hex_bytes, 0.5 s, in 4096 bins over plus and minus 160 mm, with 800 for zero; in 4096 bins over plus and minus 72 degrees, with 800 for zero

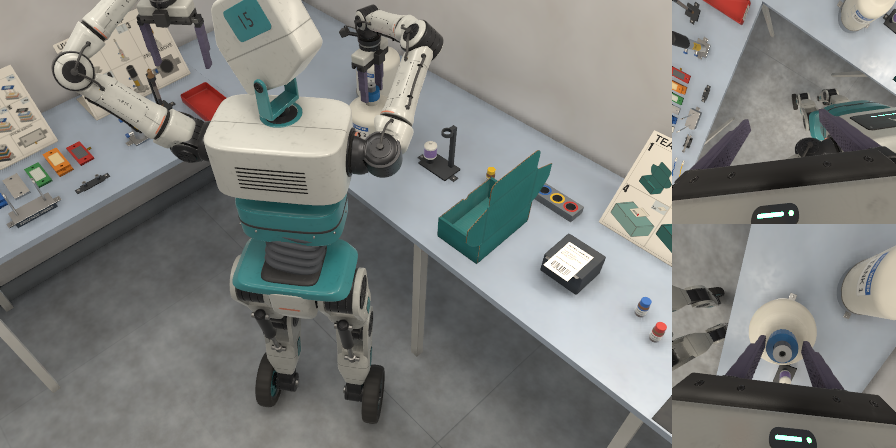R 22 1180 1598, 0 100 0, 61 0 80, 67. L -463 865 1353, 0 100 0, 98 0 -20, 128. Base. Camera 1413, -6 75 66, 100 8 0

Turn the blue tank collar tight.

8097F98037FB8074E979D800800800800800800000800800800
